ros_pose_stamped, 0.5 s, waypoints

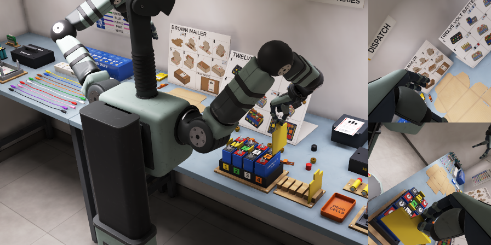R 388 -265 253, 0 0 -100, 0 100 0, 0, tips 13 31 104, 20 44 106, 5 45 105, -8 35 48. L 434 359 400, 0 0 -100, -100 0 0, 81, tips 13 10 103, 18 -89 104, 3 -89 105, -11 -90 102. Base. Camera -886 -959 1087, 65 57 -50, 63 -77 -6
right_pose: {position: {x: 0.3877, y: -0.2646, z: 0.2532}, orientation: {x: -0.001, y: -1.000, z: -0.001, w: 0.000}}
right_gripper: {position: 0.0005}
right_thumb: {thumb_x: 0.0129, thumb_y: 0.0314, thumb_z: 0.1042}
right_index: {index_x: 0.0196, index_y: 0.0444, index_z: 0.1058}
right_middle: {middle_x: 0.0051, middle_y: 0.0446, middle_z: 0.1053}
right_ring: {ring_x: -0.0082, ring_y: 0.0346, ring_z: 0.0475}
left_pose: {position: {x: 0.4339, y: 0.3586, z: 0.4004}, orientation: {x: 0.707, y: -0.707, z: 0.000, w: 0.001}}
left_gripper: {position: 0.0806}
left_thumb: {thumb_x: 0.0126, thumb_y: 0.0103, thumb_z: 0.1033}
left_index: {index_x: 0.0177, index_y: -0.0890, index_z: 0.1043}
left_middle: {middle_x: 0.0034, middle_y: -0.0895, middle_z: 0.1053}
left_ring: {ring_x: -0.0105, ring_y: -0.0901, ring_z: 0.1021}
base: {forward: 0.0000, left: 0.0000, turn_left: 0.000}

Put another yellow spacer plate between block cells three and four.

right_pose: {position: {x: 0.3895, y: -0.2029, z: 0.2137}, orientation: {x: -0.001, y: -1.000, z: -0.007, w: -0.001}}
right_gripper: {position: 0.0000}
right_thumb: {thumb_x: 0.0147, thumb_y: 0.0433, thumb_z: 0.1002}
right_index: {index_x: 0.0189, index_y: 0.0372, index_z: 0.1027}
right_middle: {middle_x: 0.0052, middle_y: 0.0397, middle_z: 0.1026}
right_ring: {ring_x: -0.0082, ring_y: 0.0356, ring_z: 0.0466}
left_pose: {position: {x: 0.4344, y: 0.3589, z: 0.4002}, orientation: {x: 0.707, y: -0.707, z: 0.000, w: 0.001}}
